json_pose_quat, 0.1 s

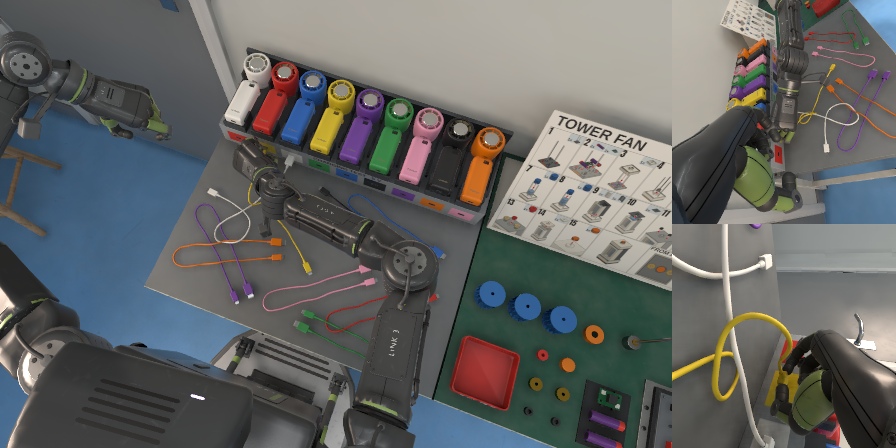R 560 191 32, 76 5 -65, -2 100 6, 5, tips 17 33 106, 19 60 107, 6 45 62, -10 43 56, -22 42 51. L 431 339 221, 1 -1 -100, -28 96 -1, 26, tips 16 -18 107, 16 -76 108, 6 -43 74, -10 -40 66, -22 -39 60. Base. Camera 167 -133 951, 30 10 -95, 35 -94 1
{"right": {"position": [0.560, 0.191, 0.032], "rotation": [0.420, 0.004, 0.907, 0.031], "gripper": 0.005, "thumb": [0.017, 0.033, 0.106], "index": [0.019, 0.060, 0.107], "middle": [0.006, 0.045, 0.062], "ring": [-0.010, 0.043, 0.056], "little": [-0.022, 0.042, 0.051]}, "left": {"position": [0.431, 0.339, 0.221], "rotation": [0.003, -0.140, 0.990, -0.004], "gripper": 0.026, "thumb": [0.016, -0.018, 0.107], "index": [0.016, -0.076, 0.108], "middle": [0.006, -0.043, 0.074], "ring": [-0.010, -0.040, 0.066], "little": [-0.022, -0.039, 0.060]}, "base": [0.000, 0.000, 0.000]}

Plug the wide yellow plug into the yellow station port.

{"right": {"position": [0.562, 0.192, 0.031], "rotation": [0.419, 0.008, 0.907, 0.039], "gripper": 0.000, "thumb": [0.018, 0.041, 0.103], "index": [0.020, 0.052, 0.103], "ring": [-0.010, 0.043, 0.055], "little": [-0.021, 0.042, 0.051]}, "left": {"position": [0.432, 0.339, 0.221], "rotation": [0.003, -0.140, 0.990, -0.003], "thumb": [0.017, -0.018, 0.107], "little": [-0.021, -0.039, 0.059]}}
